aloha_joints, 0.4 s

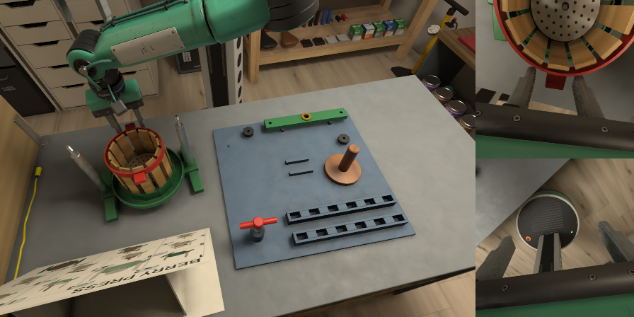R joints 93 42 -80 132 -80 97 -89, 402 -136 330, 0 0 -100, 0 -100 0, 110. L joints 93 18 -108 94 92 -73 -67, 569 15 162, -1 0 -100, 61 -79 -1, 48. Torso joints 758. Base. Camera 922 426 684, -53 -18 -83, -30 95 -2
[1.624, 0.307, -1.885, 1.634, 1.608, -1.271, -1.170, 0.44, 1.628, 0.730, -1.397, 2.296, -1.399, 1.701, -1.561, 1.00, 0.758, 0.000, 0.000, 0.000]

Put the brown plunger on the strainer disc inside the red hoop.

[1.651, 0.317, -1.863, 1.651, 1.631, -1.301, -1.168, 0.44, 1.628, 0.730, -1.397, 2.296, -1.399, 1.701, -1.560, 1.00, 0.758, 0.000, 0.000, 0.000]
